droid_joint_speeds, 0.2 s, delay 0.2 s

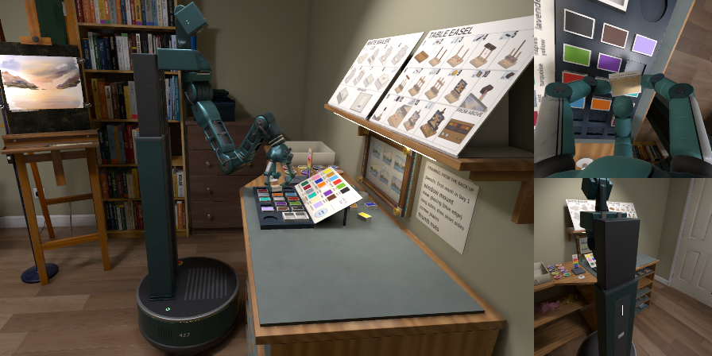R joints 47 31 114 10 -109 150, 382 -341 920, -13 -18 -97, -96 26 8, 39, tips 0 -27 144, 30 17 154, 19 -11 99. Torso joints 595. Base. Camera 195 -1528 1361, 12 94 -32, 99 -12 3

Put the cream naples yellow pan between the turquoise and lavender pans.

[0.13, -0.01, -0.16, -0.03, 0.11, 0.38, 0.84, 0.000, 0.000, 0.000, 0.000, 0.000, 0.000, 0.000, 0.000, 0.000, 0.000, 0.000, 0.000, 0.00]
